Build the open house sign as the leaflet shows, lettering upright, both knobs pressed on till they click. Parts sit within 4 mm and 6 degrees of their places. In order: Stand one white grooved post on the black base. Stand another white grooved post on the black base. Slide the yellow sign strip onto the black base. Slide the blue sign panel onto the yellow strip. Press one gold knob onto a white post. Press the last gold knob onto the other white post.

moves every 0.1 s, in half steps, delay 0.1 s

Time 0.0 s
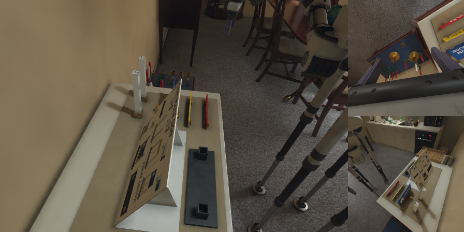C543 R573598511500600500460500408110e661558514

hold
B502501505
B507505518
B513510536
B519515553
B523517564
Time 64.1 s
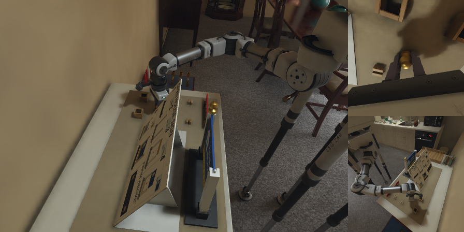C543 R492668444500600499460501592025e572600485

R500404493
R500392488
R501390484
R501390477
R500392467
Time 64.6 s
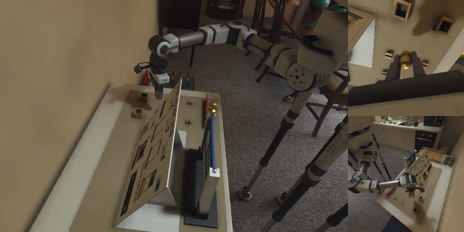C543 R492646442500600499460500592025e571589485

R499394457
R500398448
R501404436
R501412425
R504422412e462464459
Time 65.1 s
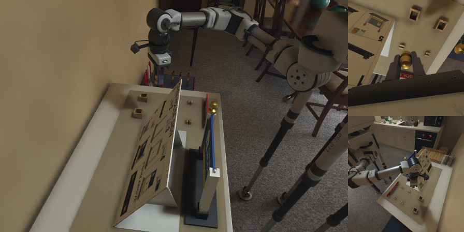C543 R492618429500600499460501592025e565573478

R507432404
R514444397
R521452394
R529464393
R532470392
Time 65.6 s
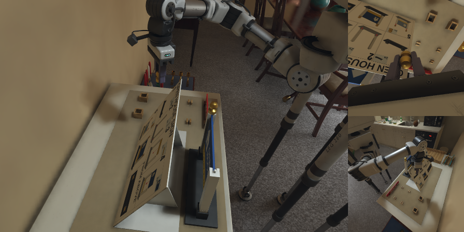C543 R495603404500600500460500592025e556564466

R536478390500500500500
R540482390
R545488391
R546490392
R546496392
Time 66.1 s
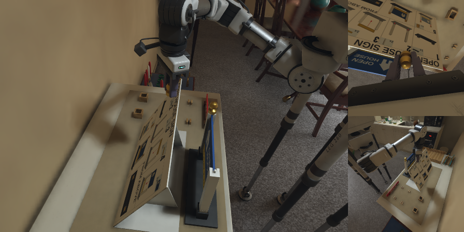C543 R505598377500600500460500592025e548558451

R548498393
R548500393
R550500394
R551500392500500500500e475490417
R551500392e477492414
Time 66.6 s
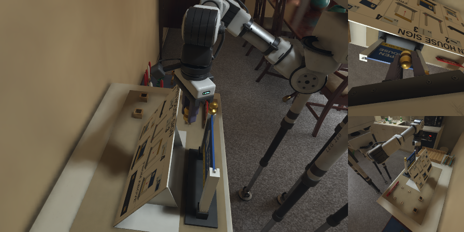C543 R515598353500600500460500592025e543554437

R548500393e473508409
R546502399e473520409
R537516417e480524425
R527530439e489518447
R515538467
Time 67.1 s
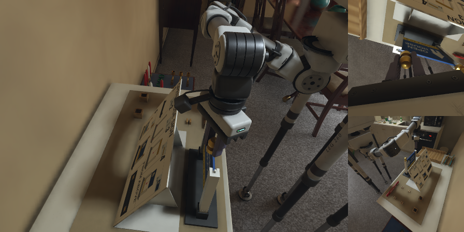C543 R527599327500600500460499592025e537556415

R508534484
R502528497
R500518500
R500510500
hold
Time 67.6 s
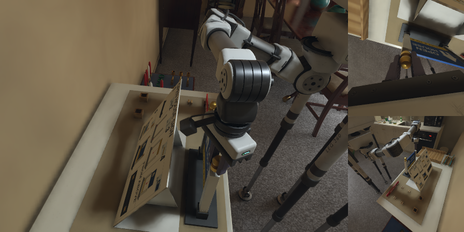C543 R529607323500600500460500592025e535560412

hold
hold
R501506503
R502512504
R502518501
R500518500
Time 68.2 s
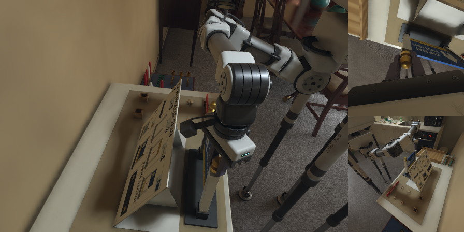C543 R529608323500600500460500592025e535561412

R500518500
R500516500498500499500
R500516500
R499522502
R499528502
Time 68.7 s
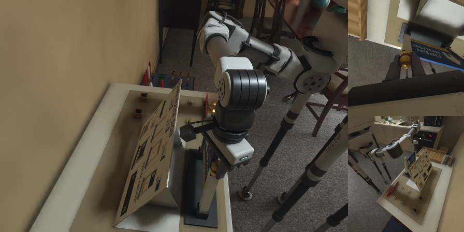C543 R530611323500600499460501592025e534562413

R500532500
hold
hold
hold
R497516501
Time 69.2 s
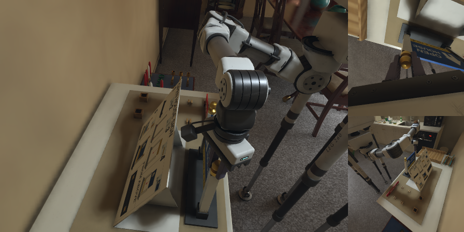C543 R530611323499600499460500592025e534562413

R497502501501500498518
R497500501
hold
hold
hold
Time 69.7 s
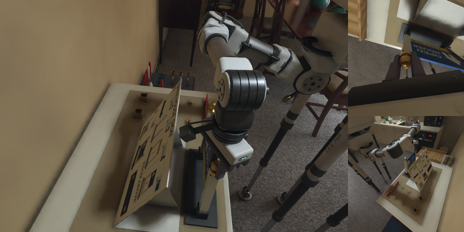C543 R529611323500600500460500592039e535562413

hold
R500496500
R500482500
R501462498
R503440499
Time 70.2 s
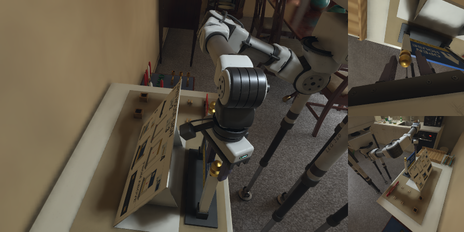C543 R529608323500600500460500592043e535560412

R505422503
R518418516
R533424531
R544448545
R551470550e511486545
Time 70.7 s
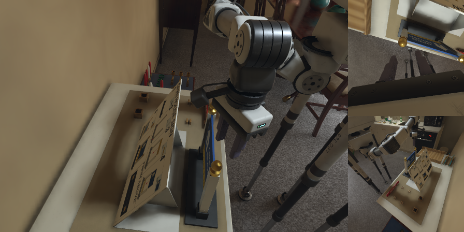C543 R535589328500600499460500592043e539551416

R546488544
R533494531
R518498516
hold
hold
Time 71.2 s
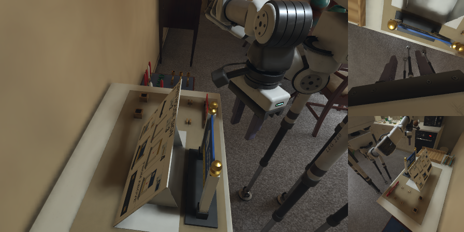C543 R542588335500600499460500592043e541550423

hold
hold
hold
hold
hold
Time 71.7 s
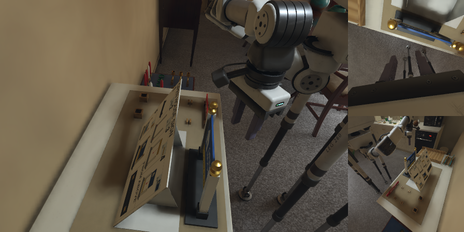C543 R542588335500600500460500592043e541550423

hold
hold
hold
hold
hold
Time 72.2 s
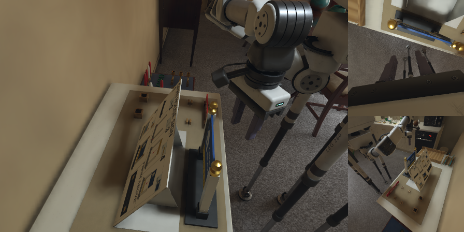C543 R542588335500600500460500592043e541550423

done
